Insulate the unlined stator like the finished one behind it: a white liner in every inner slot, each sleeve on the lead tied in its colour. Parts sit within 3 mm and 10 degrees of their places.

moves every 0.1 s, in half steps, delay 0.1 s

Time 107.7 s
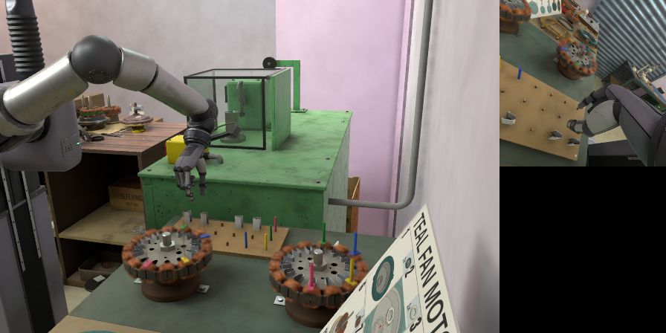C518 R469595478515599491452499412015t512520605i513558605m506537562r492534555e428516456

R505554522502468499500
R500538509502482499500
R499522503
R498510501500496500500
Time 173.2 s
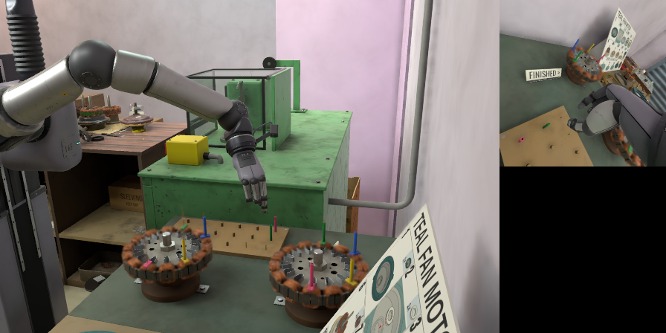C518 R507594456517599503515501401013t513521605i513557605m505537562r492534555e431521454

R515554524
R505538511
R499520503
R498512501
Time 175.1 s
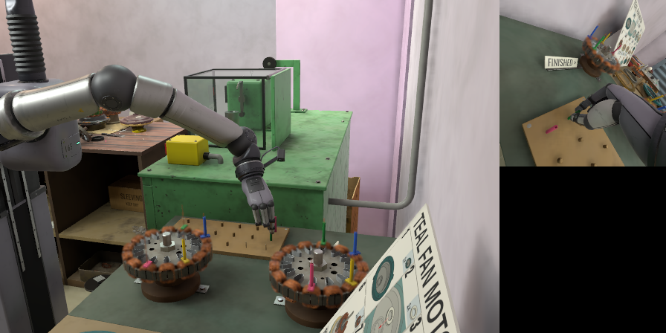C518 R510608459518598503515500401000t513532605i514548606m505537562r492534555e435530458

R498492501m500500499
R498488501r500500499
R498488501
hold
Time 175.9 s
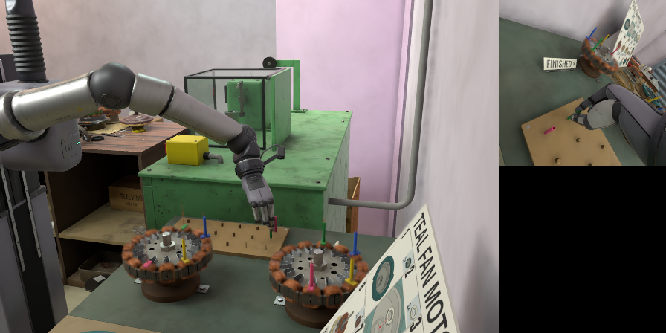C518 R510606459517598503515500401000t513532605i513547605m505537561r492534554e434529458

R499480503
R496464502
R492448497498500501500
R472420490
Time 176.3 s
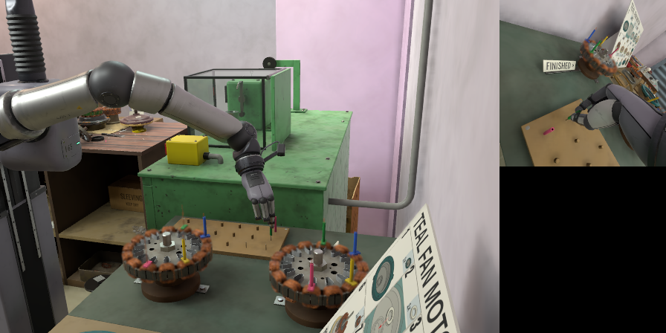C518 R510603459518598503515500401000t513532605i513547605m505537561r492534554e434527458

R449398479496500500500e453412470
R415388465494500501500
R386394453492500502500
R368408444492500502500
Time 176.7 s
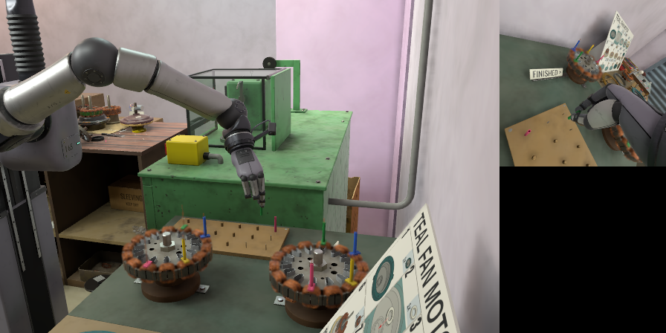C518 R503588456518598501516498401000t513532605i513547605m505537561r492534554e427514453

R362420443494500501500
R368432444494500501500
R383444452494500501500
R404472462
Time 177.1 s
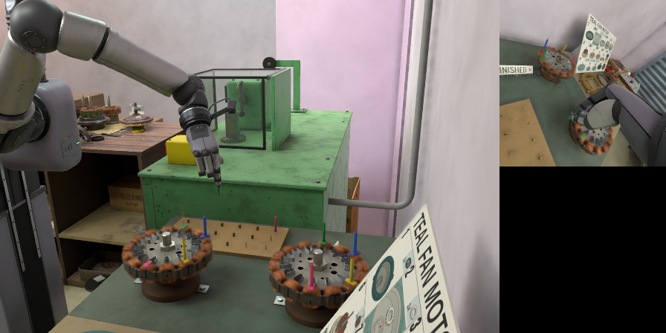C518 R480574446518598497516494401000t513532605i513547605m505537561r492534554e408499441

R429498471496502502500
R457518482
R480522492
R495518498
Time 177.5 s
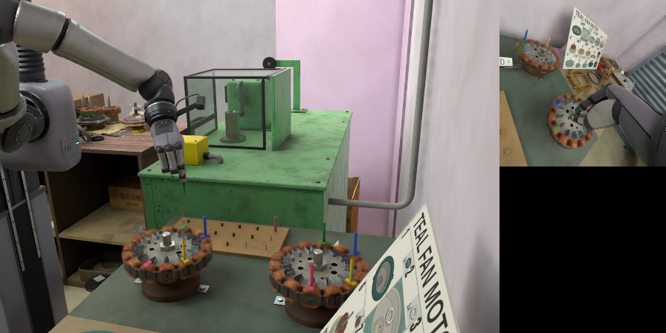C518 R466572440517598495515492402000t513532605i513547605m505537561r492534554e396496434

R499512503
hold
hold
hold
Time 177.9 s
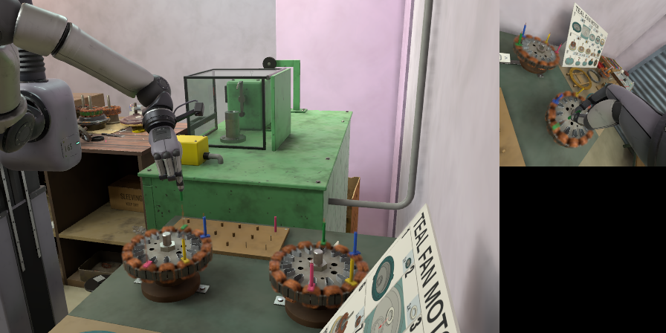C518 R466574440517598495515492401000t513532605i513547605m505537561r492534554e397496434

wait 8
R501504502502500499500
R501508502504500500500
R501510502
R499508503
R499506503
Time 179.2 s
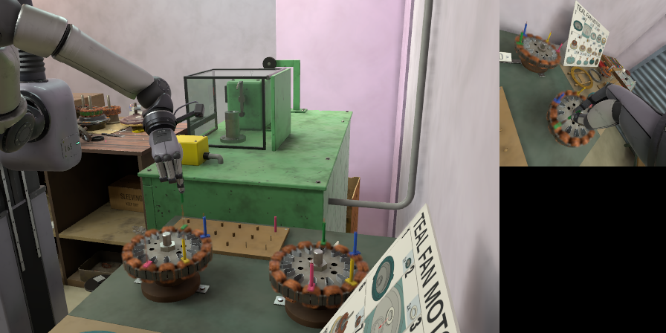C518 R466575440517598496515494401000t513532605i513547605m505537561r492534554e397497433

R499506503
R498506501
R498506501
R499504503
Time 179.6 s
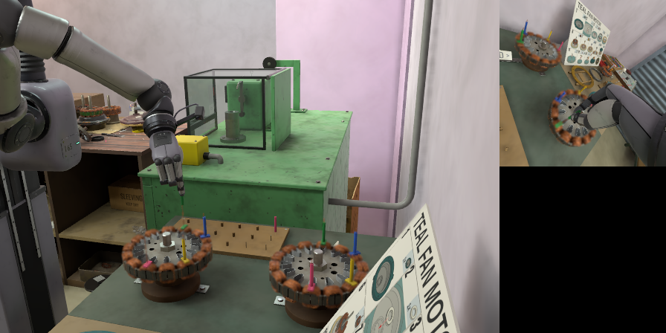C518 R466577440517598497515494401000t513532605i513547605m505537561r492534554e398497433

R499504503
hold
hold
hold
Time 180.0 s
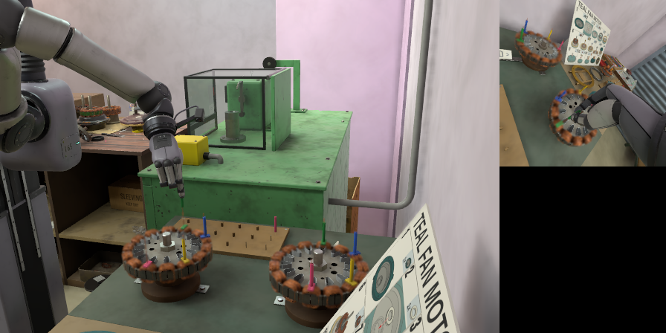C518 R466578440517599497515494401000t513532605i513547605m505537561r492534554e398497433

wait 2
R501500502
R501506502
R499510503
R499512503
R499514503
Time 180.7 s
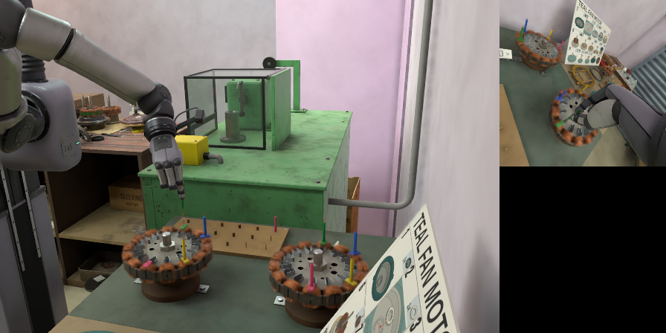C518 R466579440517599497515494401000t513532605i513547605m505537561r492534554e399498433

R499514503
R499514503
R499512503
R499512503
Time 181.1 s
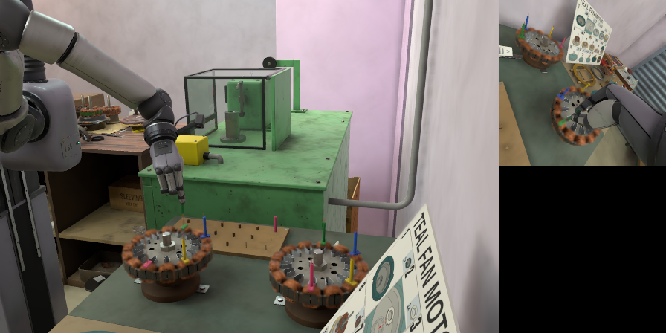C518 R466581440517599497515494401000t513532605i513547605m505537561r492534554e400498433

R499512503
R501514502
R501514502
R501514502
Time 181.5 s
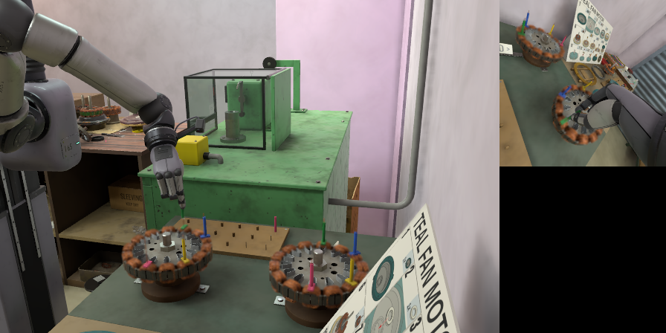C518 R466584440517599497515494401000t513532604i513547605m505537561r492534554e402499433

R499512503
R499512503
R499512503
R499510503
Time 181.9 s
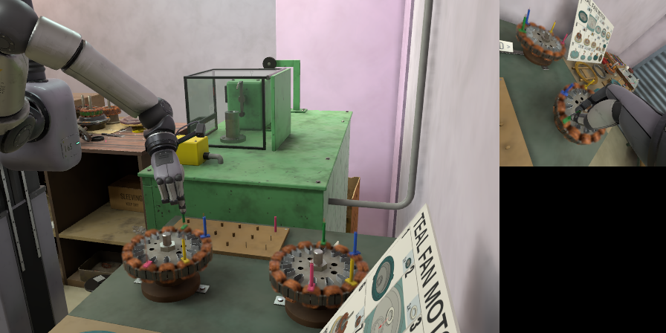C518 R466586440517599497515494401000t513532604i513547605m505537561r492534554e403500434

R499506503
hold
hold
hold
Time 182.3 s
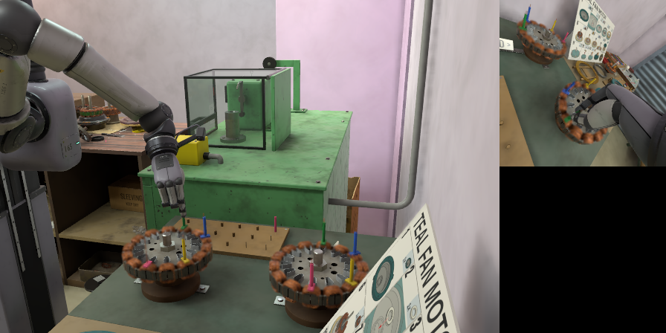C518 R466588440517599497515494401000t513532604i513547605m505537561r492534554e403500434

Rt500501500i500499500
R499500503t500499500i500499500
Rt500498500i500501500
Rt500497500i500503500
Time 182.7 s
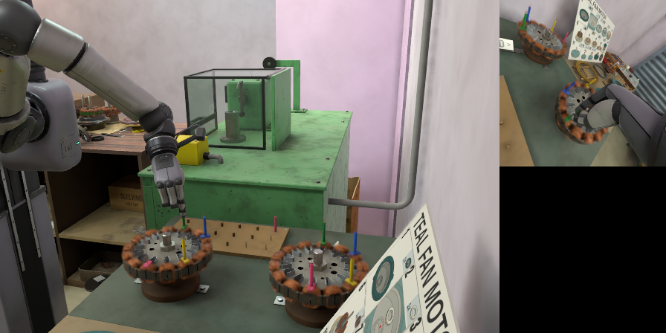C518 R466588440517599497515494401000t513532605i513548606m505537561r492534554e403500434

Rt500496500i499505500
R501494502t500492500i499508500
R501478502t500492500i499507500m500500501r500500501
R508462507
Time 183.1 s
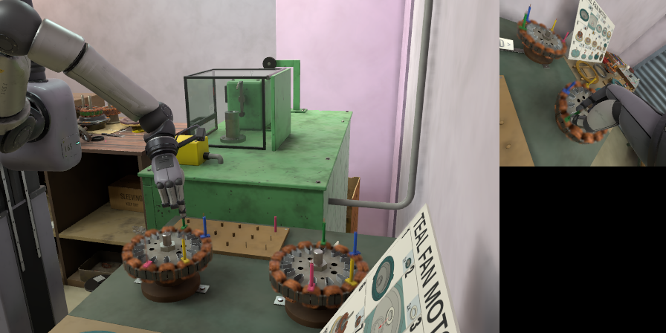C518 R466588440517599497515494401004t513528605i513552606m505537561r492534554e403501434

R541468528502498499500
R579488554502496499500
R614516576504492500500
R633534587504490500500
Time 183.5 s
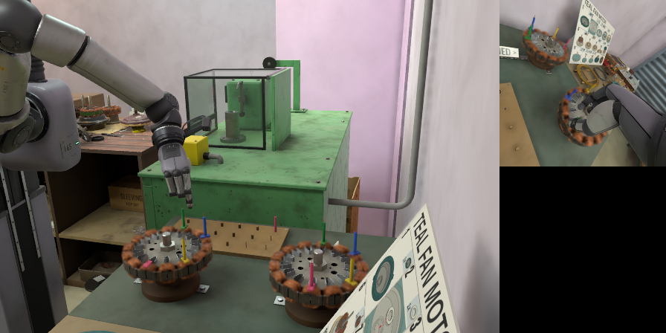C518 R472583443517598497516495401012t512522605i512557606m505537562r492534555e406500437

R637544591506490499500
R636546590506490499500
R624544584506490499500
R611544576504492498500
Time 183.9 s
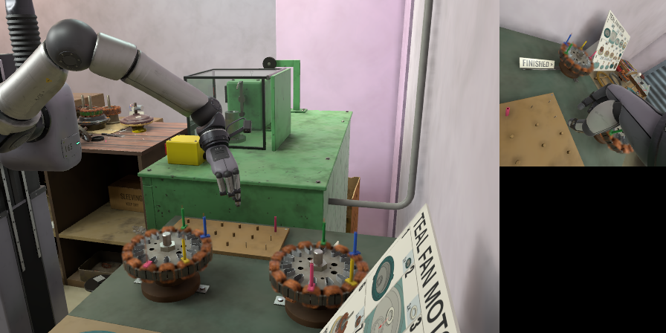C518 R495590458517599501521498402012t512522605i512557606m505537562r492534555e423510450

R584548558504494498500
R559552540
R532546522
R514534511499498498500
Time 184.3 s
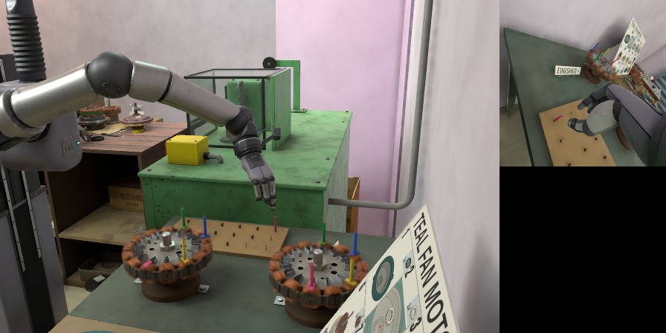C518 R512599469516599504525500403012t512522605i512557606m505537562r492534555e435527462

R504520503
R498510501
hold
R498500501
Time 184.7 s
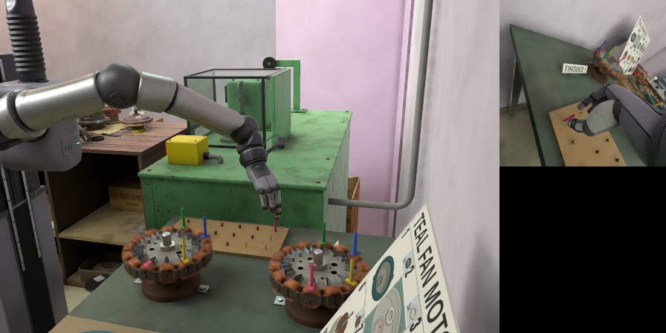C518 R513603470517599504526500403012t512522605i512557606m505537562r492534555e435529463

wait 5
R497498499
hold
hold
hold
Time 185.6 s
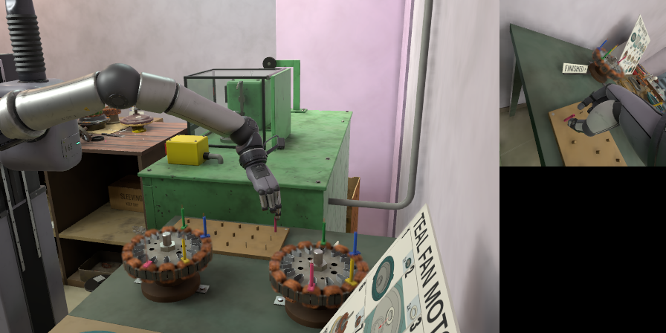C518 R513603470517598504526500403012t512522605i512557606m505537562r492534555e435529463

hold
R496510502t500506500i501494500
R498520501
R498524501t500506500i500494500
R498518501t500505500i500494500
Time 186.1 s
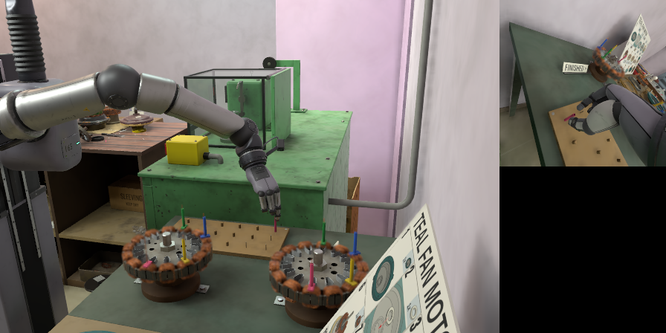C518 R513605470517598504526500403007t513525605i513553606m505537562r492534555e436530463

Rt500505500i500494500
Rt500505500i501494500
Rt500505500i501494499
Rt500502499i500497499
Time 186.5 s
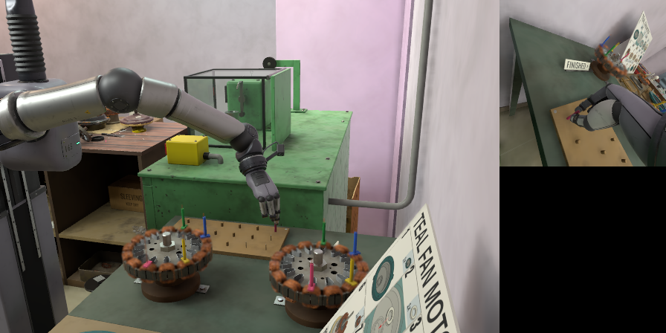C518 R513607469517598504526500403000t513531605i513547606m505537562r492534555e436532463

Ri500497499
Rm500500499r500500499
R498492501
R498488501
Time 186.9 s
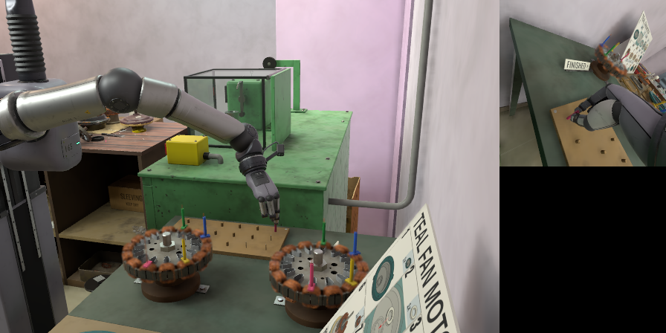C518 R513607469517598504526500403000t512531604i514546606m505537562r492534555e436532463

R498488501
hold
hold
hold
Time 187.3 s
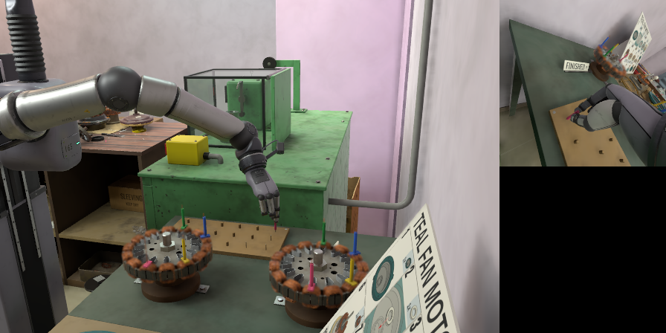C518 R513606469517598504526500403000t512531604i514545606m505537561r492534554e436531463

hold
R498490501
R498480501
R498464501
R494450496
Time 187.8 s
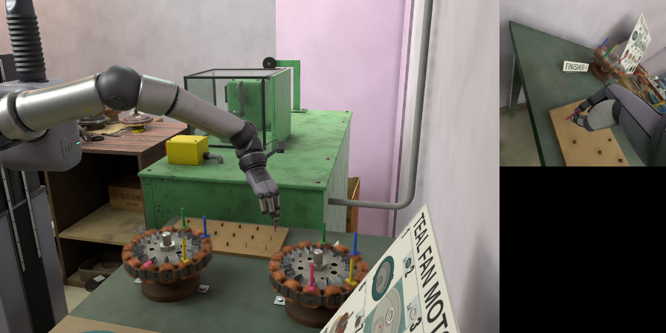C518 R513604469517598504525500403000t512531604i514545606m505537561r492534554e435529463

R479426481
R462406461
R437402431
R417410408499500498500e420406411
